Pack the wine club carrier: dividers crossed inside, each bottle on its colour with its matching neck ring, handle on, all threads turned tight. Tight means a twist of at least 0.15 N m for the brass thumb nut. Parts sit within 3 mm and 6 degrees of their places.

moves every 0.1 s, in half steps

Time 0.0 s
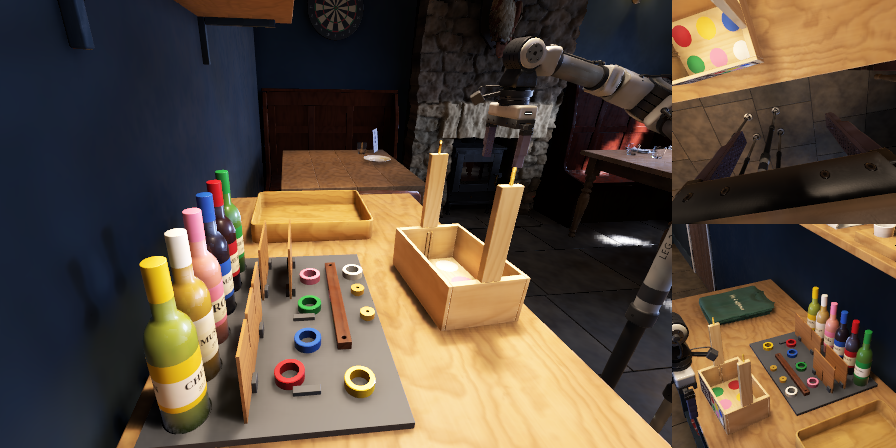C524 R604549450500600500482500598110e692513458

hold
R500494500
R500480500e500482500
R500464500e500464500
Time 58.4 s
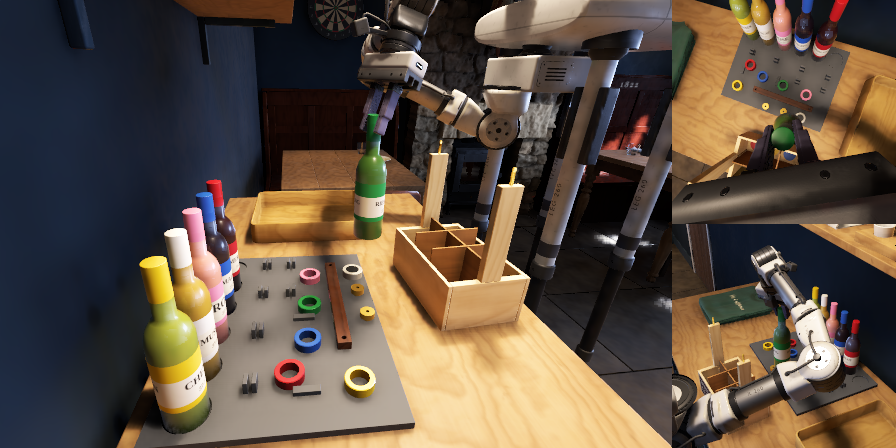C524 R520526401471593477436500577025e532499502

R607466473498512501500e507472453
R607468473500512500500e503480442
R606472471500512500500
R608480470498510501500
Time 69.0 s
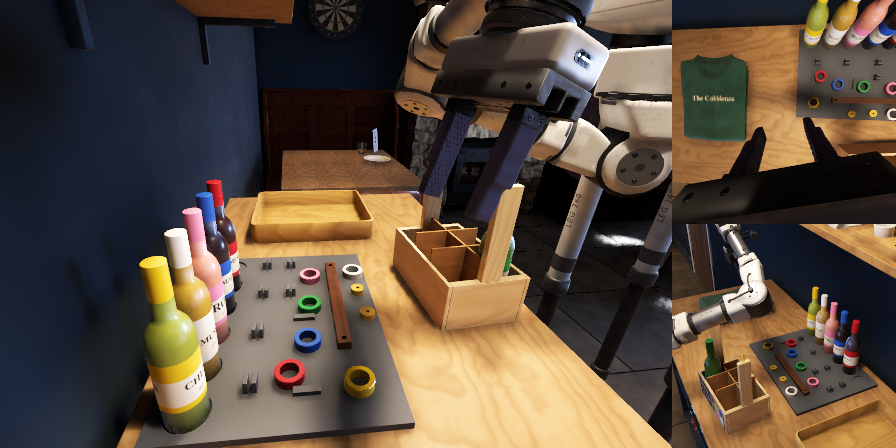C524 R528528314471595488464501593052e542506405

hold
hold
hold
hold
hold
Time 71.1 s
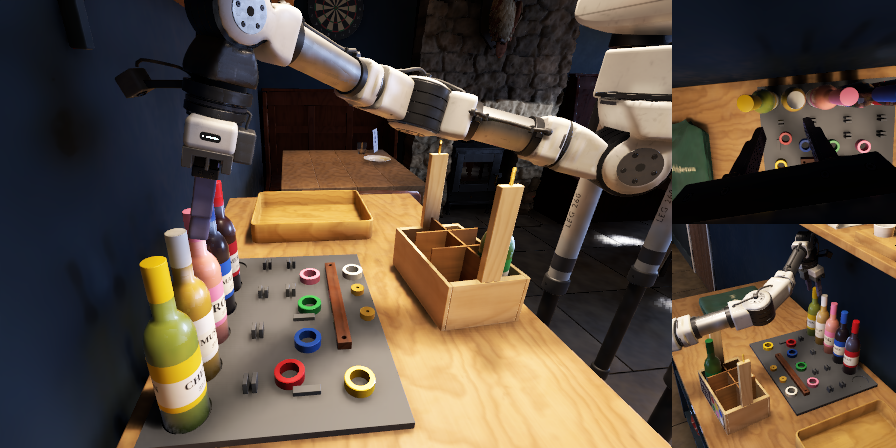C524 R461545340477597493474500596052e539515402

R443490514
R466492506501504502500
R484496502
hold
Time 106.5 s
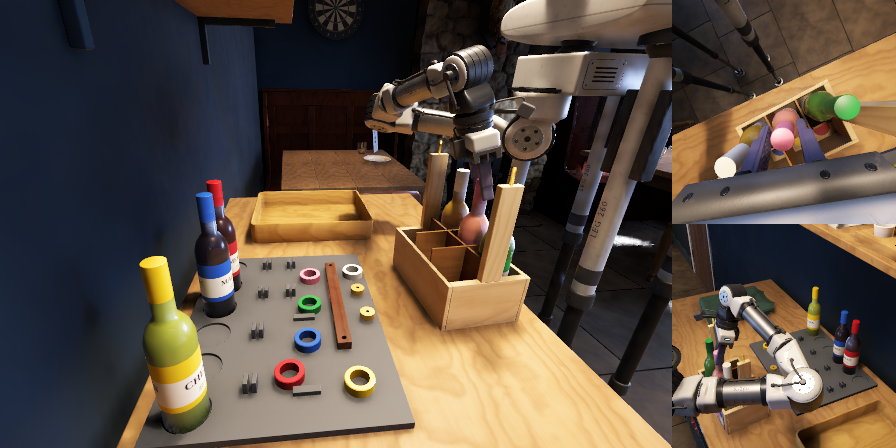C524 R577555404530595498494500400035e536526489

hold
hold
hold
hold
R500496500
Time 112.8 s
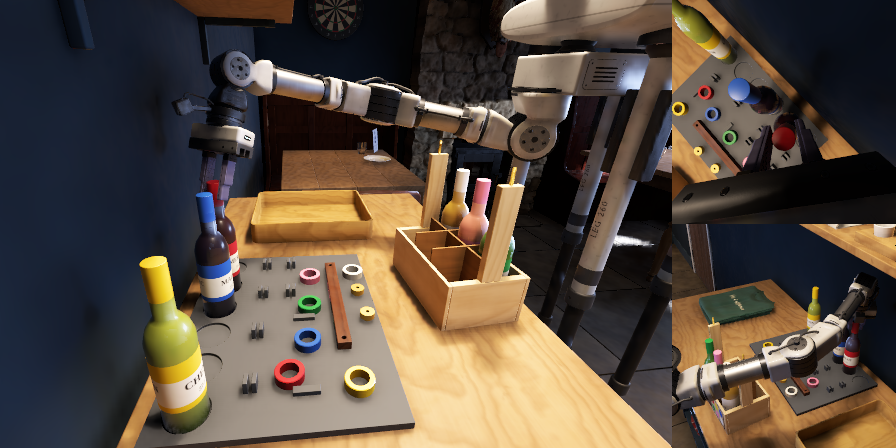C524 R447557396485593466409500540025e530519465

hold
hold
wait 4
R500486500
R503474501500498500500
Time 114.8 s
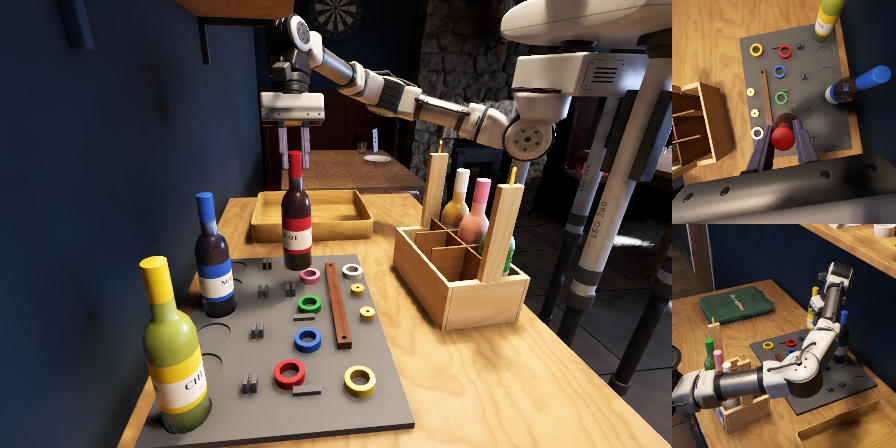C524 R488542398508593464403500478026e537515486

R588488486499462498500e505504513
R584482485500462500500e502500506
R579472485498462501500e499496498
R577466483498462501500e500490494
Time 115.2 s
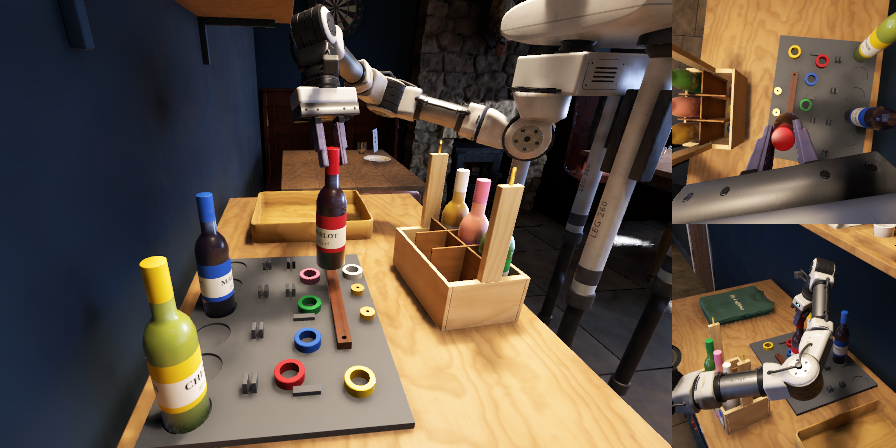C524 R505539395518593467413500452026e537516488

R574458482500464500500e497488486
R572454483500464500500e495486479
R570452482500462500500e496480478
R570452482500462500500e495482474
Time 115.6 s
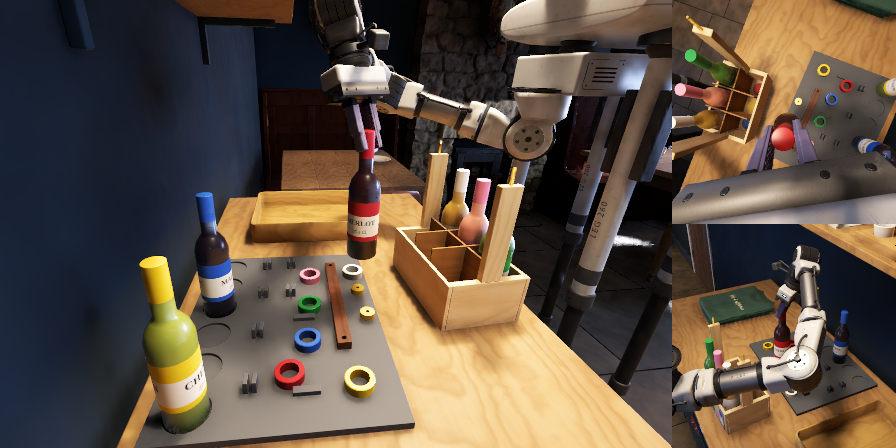C524 R520530391526593474429500430026e536513484

R571452484500464500500e498478475
R571454484498464501500e496480472
R571460484498462501500e496484470
R572464483500462500500e494486466
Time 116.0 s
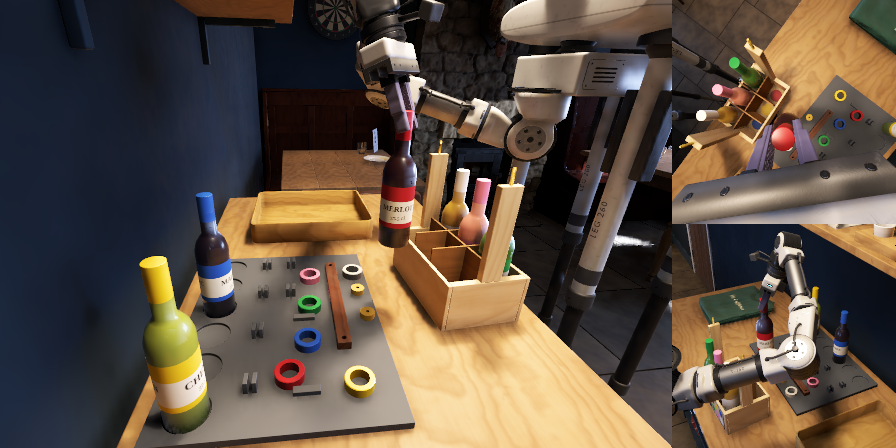C524 R535522387532593481450500413026e535509478

R574472482500464500500e494488466
R575478484500464500500e494490466
R576488486500462500500e494494464
R574496487500464500500e494498464
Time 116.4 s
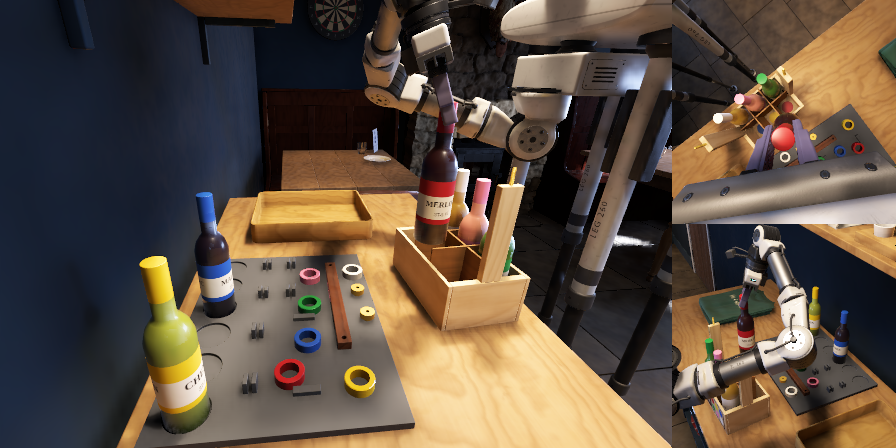C524 R551519384536593491475500403026e534507471

R567502487500468500500e493502469
R558504490499472498500e494502470
R540502494500478500500e496502478
R525502498500486500500e498500484
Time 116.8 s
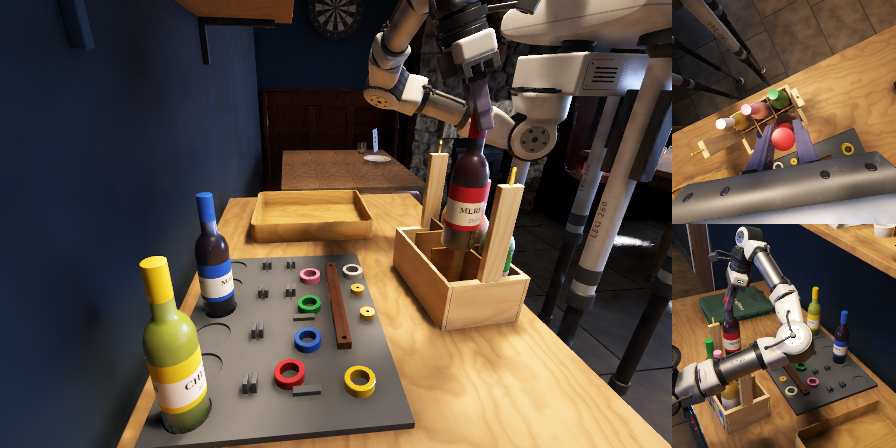C524 R562520382537593497494500400026e533507465

R512498498
hold
hold
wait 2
R501512502
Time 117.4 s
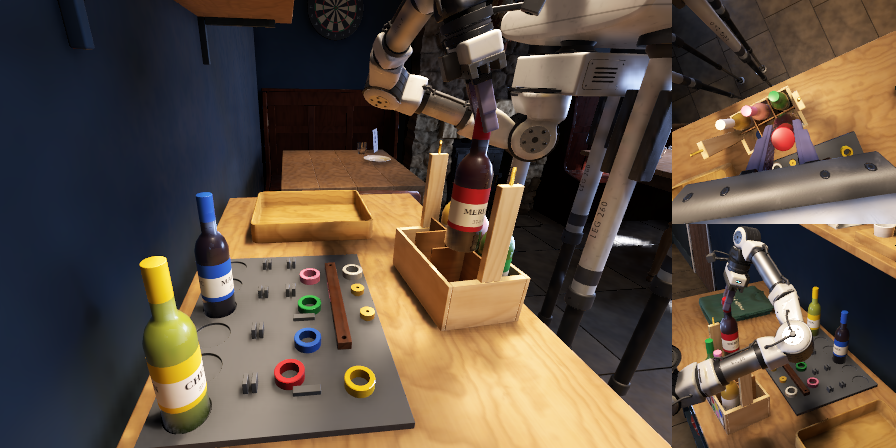C524 R563521382537593498495500400026e533507464

R503532501
R503552501e497518516
R500564500e503502527
R498572501501500502500e502506525
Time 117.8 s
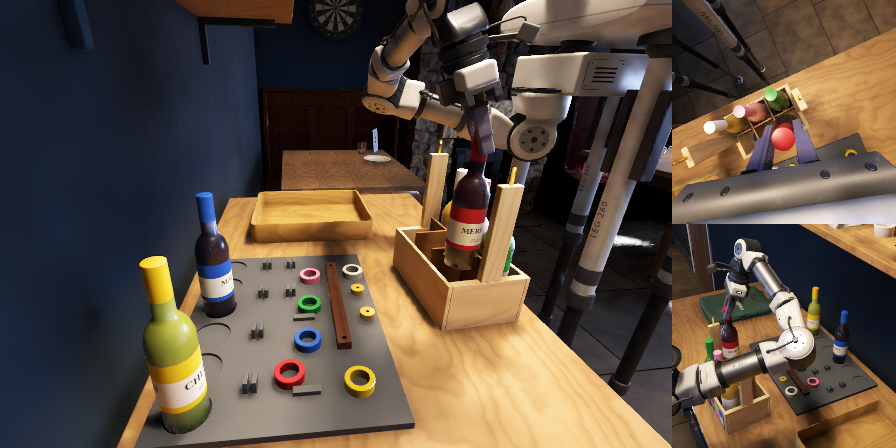C524 R563531382537593497495499400026e532511467

R499572503e497524516
R500572500e493536511
R500566500e494534508
R501550502e496526508
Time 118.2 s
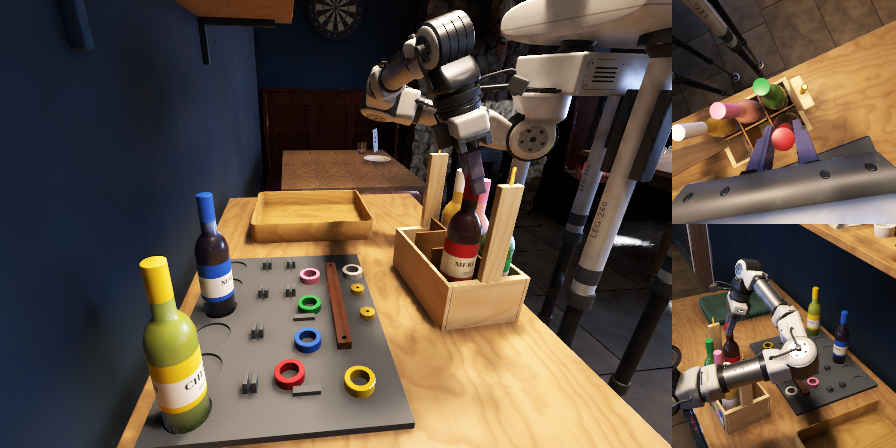C524 R563547382536593497495499400026e531517470

R501530502e498518505
R500512500e499506503
Re499502498
hold
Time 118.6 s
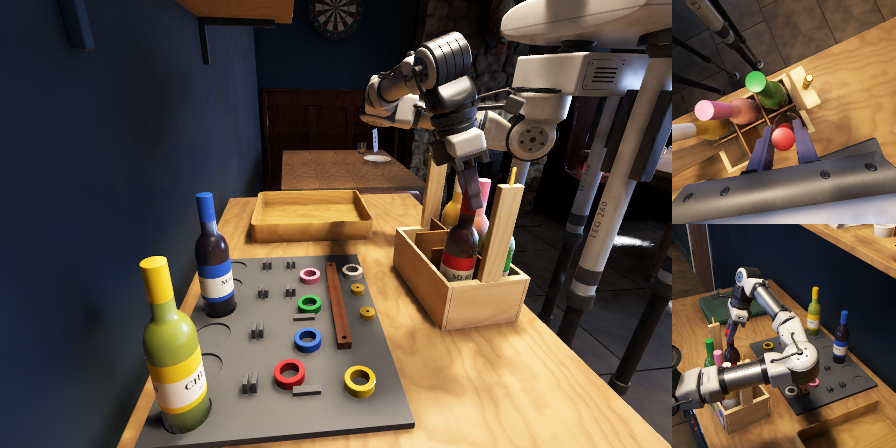C524 R563552382536593498495500400026e531520471

hold
hold
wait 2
R500504500
R500510500
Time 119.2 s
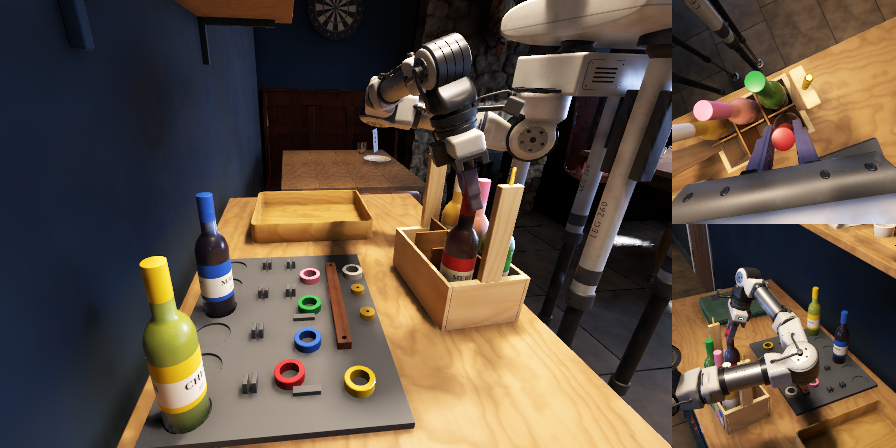C524 R563553382536593498495500400026e531520471

R500512500
R500508500
R501504502
R501504502500500500521
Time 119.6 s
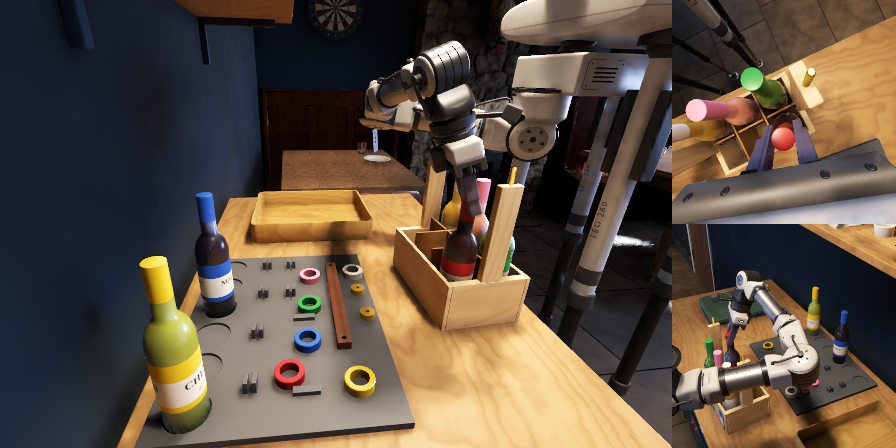C524 R563555382536593497495499400026e531522471

hold
hold
hold
hold
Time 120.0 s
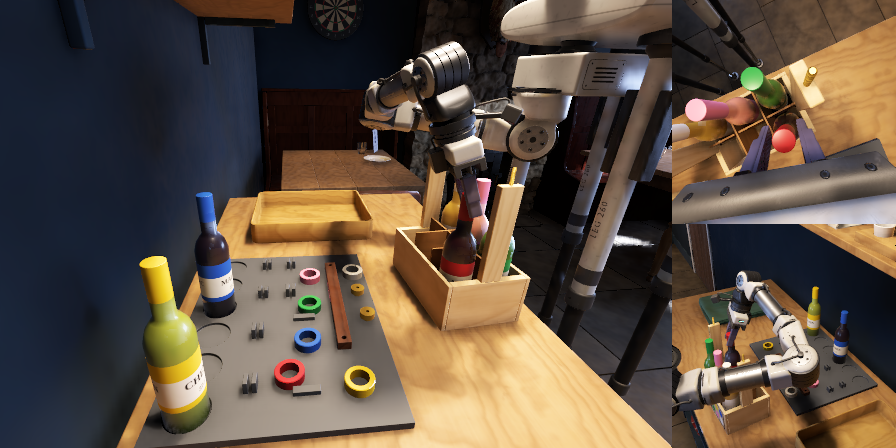C524 R563555382536593498495500400042e531522471

hold
hold
hold
hold
R500480500e502484499
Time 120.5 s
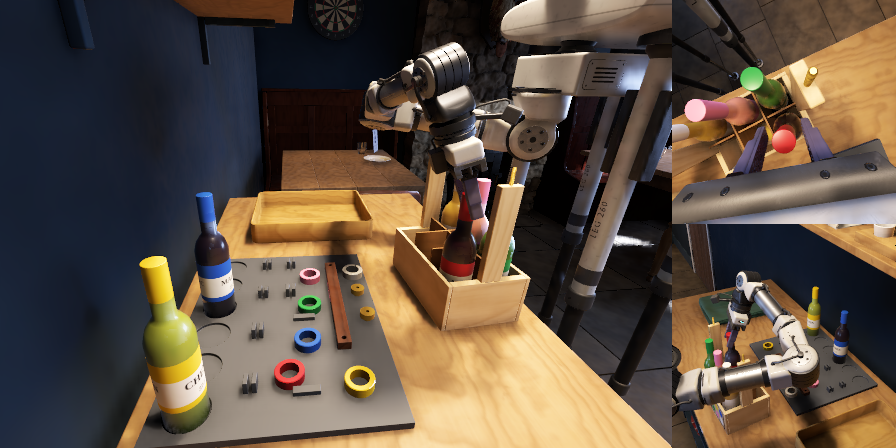C524 R563555382536593498495500400047e531522471

R500462500500500500506e503474497
R500454500e504472492
R499458498e502480495
R491470499500504500500e503484503
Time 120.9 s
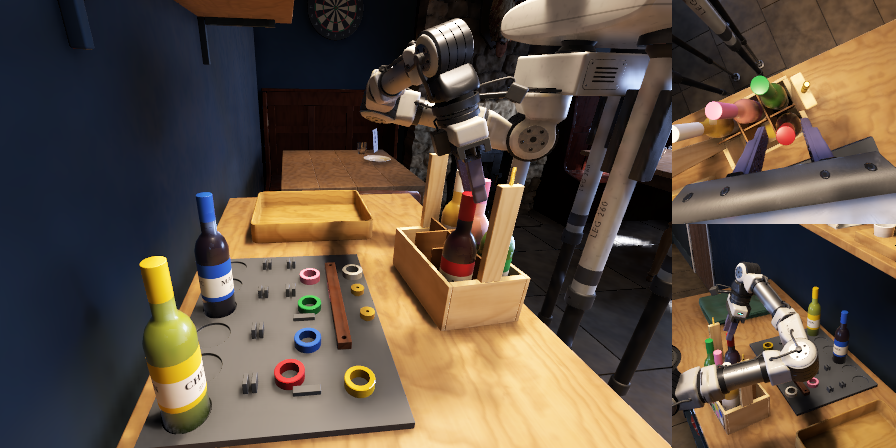C524 R563547382536593498495500400050e531517470

R481482500500510500500
R466490499500520500500
R454494497500528500500
R444496497500534500500e507494525
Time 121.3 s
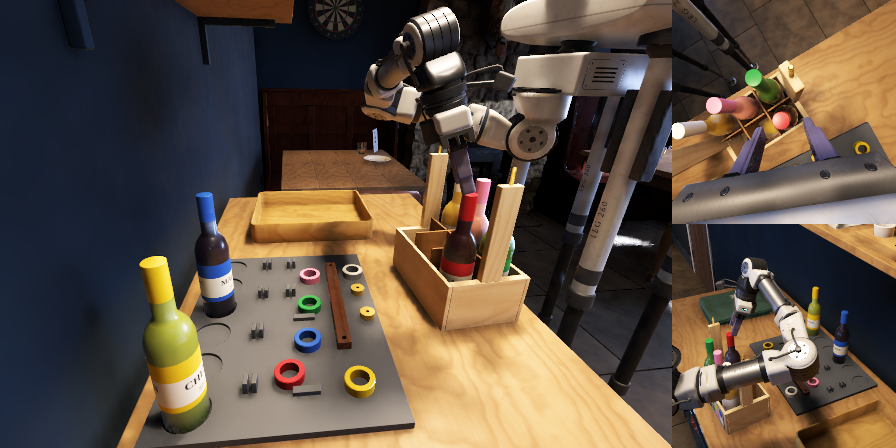C524 R557544382536593493482500402053e532516473

R435496497500536500500e509488525
R431496497500536500500e508490523
R429496498500538500500e507494519
R427496496500538500500e505496515
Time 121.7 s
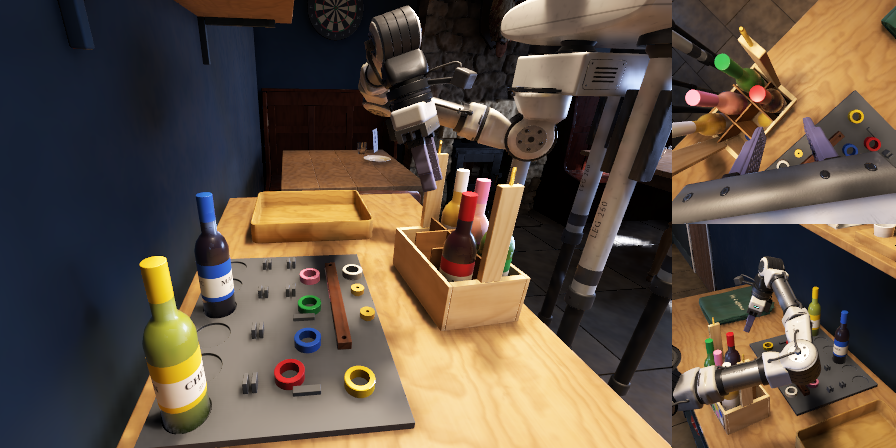C524 R543543381533593484456500410053e534514477

R427496496500538500500e505496513
R427498496500536500500e505490509
R428500496500536500500
R428500496501538502500
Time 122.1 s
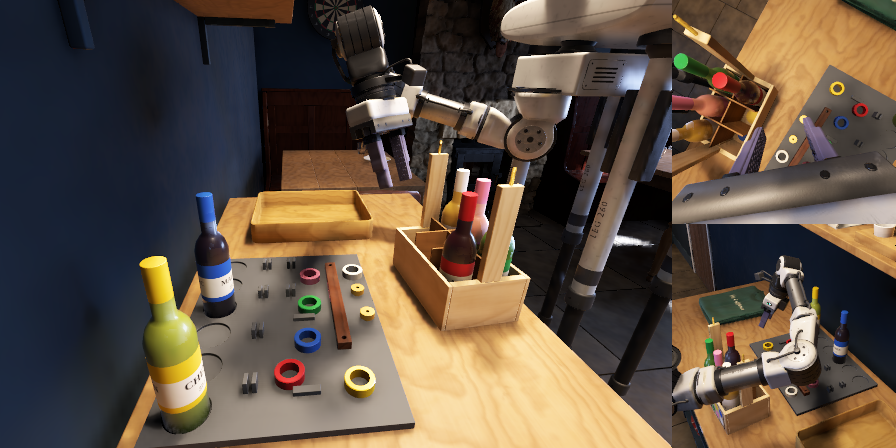C524 R527543380528593476434500425053e535513479

R428500496499538503500
R427500496498536501500e502492499
R427502496500536500500e501492496
R427502496500538500500e499492492
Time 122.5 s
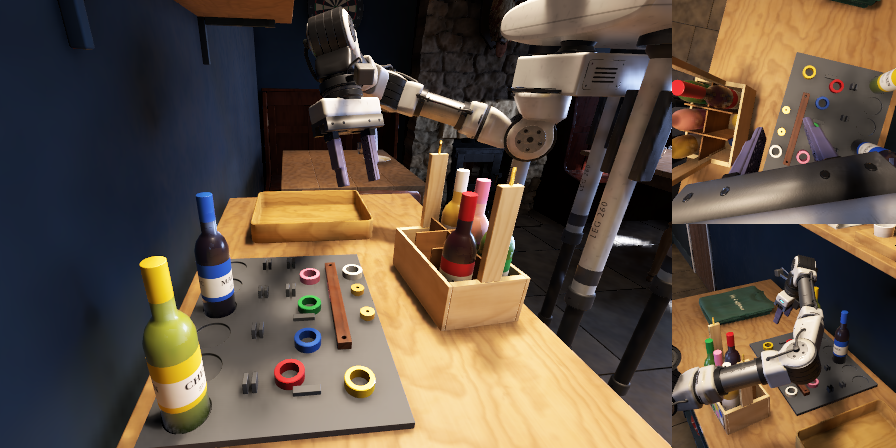C524 R512543379520593469416500445053e535511478

R427502498501538502500e499492492
R425500499501538502500e500490489
R427498498500536500500e500490487
R427500498498536501500e499490485
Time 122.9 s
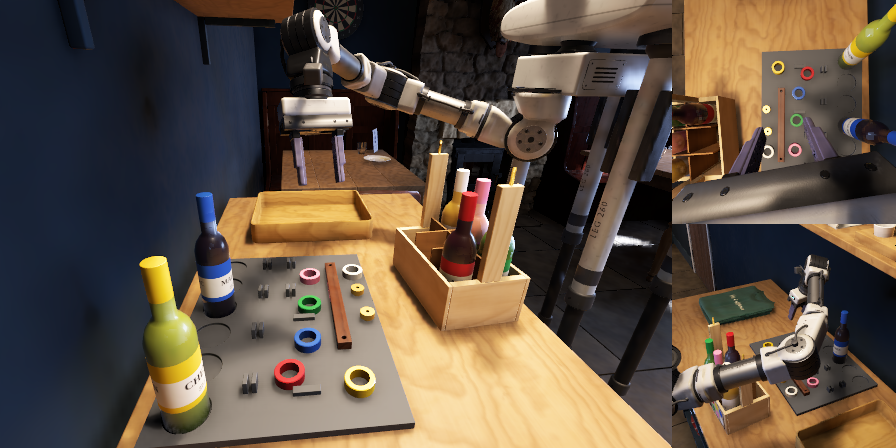C524 R496543379512593465405501470053e534510476

R425500499499538503500
R428498500501538502500
R428496500500538500500
R428498500500538500500
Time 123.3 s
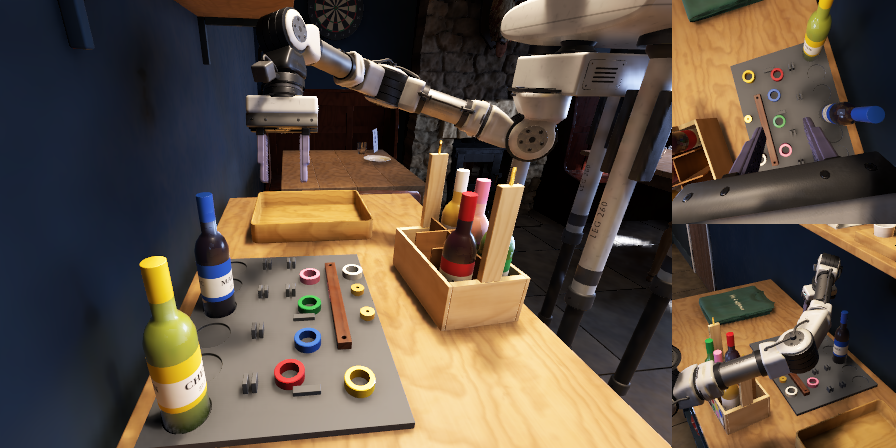C524 R481543379501593463400500497053e534509471

R427498498499536503500e496494470
R427498498499536503500e496490465
R427500498500538500500e495494457
R427502498500538500500e496496453
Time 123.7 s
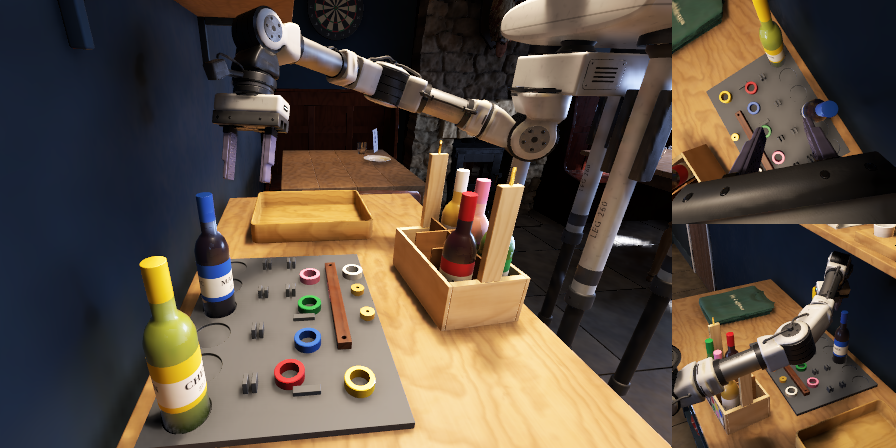C524 R466543378492593464403501524053e533508463

R427504496501536502500
R434504498501534502500
R444504497501530502500
R461504497499520503500
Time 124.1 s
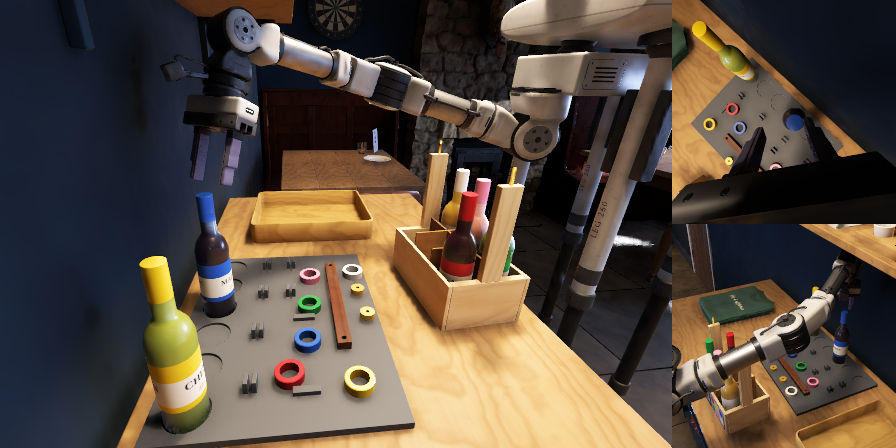C524 R452544378483593467412500547053e532508452

R476504498501512502500
R487502500500506500500
hold
hold
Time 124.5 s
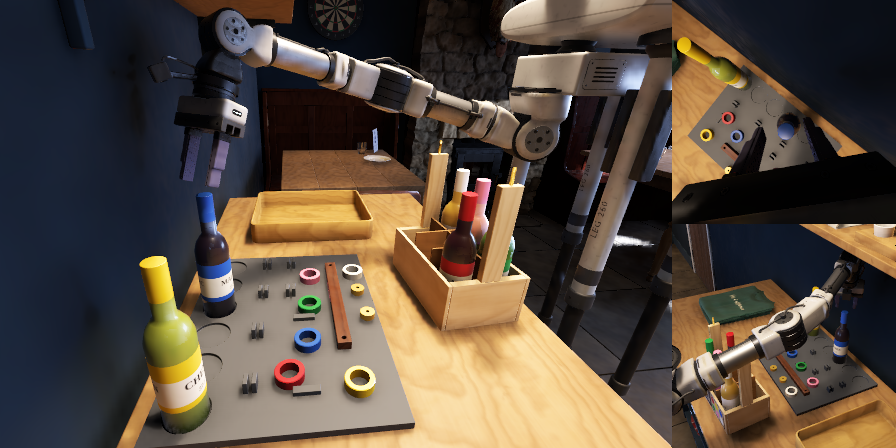C524 R448544378481593468414500552053e532509448

hold
hold
R500516500
R502532499
R500548500
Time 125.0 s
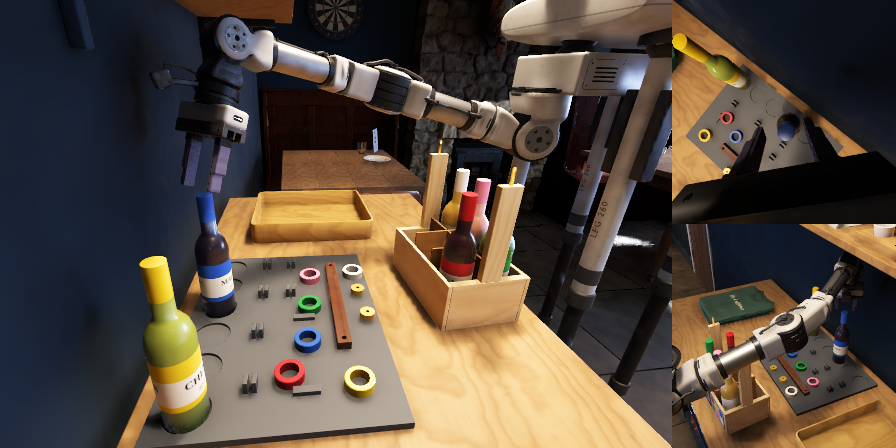C524 R449547377481593468414500552053e531511450

R500552500e496518518
R502546499
R500530500
R498514501
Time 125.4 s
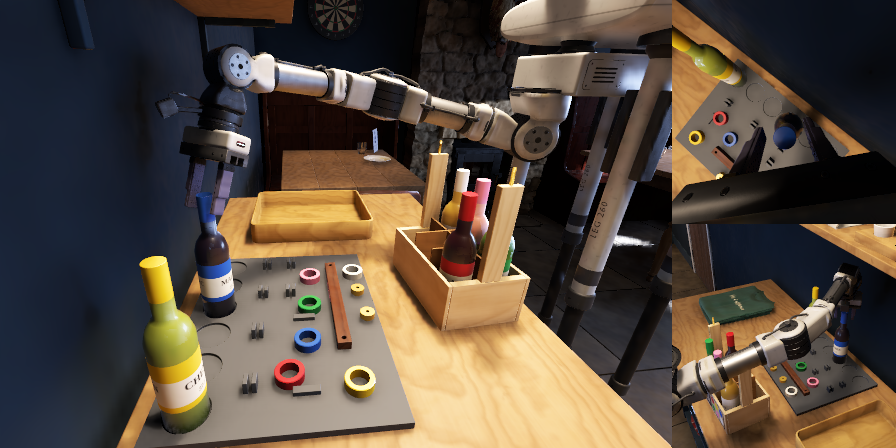C524 R449556377481593468414500552053e530514453

R500504500
hold
R500500500500500500460
R500500500500500500460
R500500500500500500460
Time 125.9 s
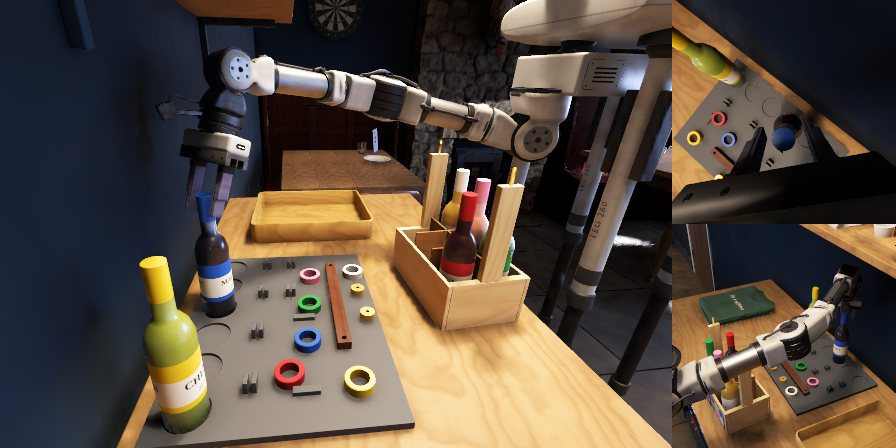C524 R449557378481593468414500552043e530514453

R500500500500500500460
R500500500500500500471
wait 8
R502500499
hold
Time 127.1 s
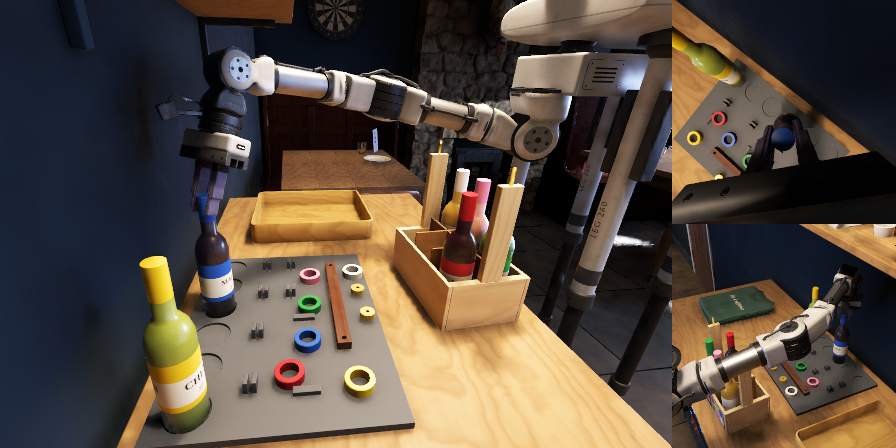C524 R449557378480593468414500552025e530514453

hold
hold
R499486498
R502474499
R505464502500494500500
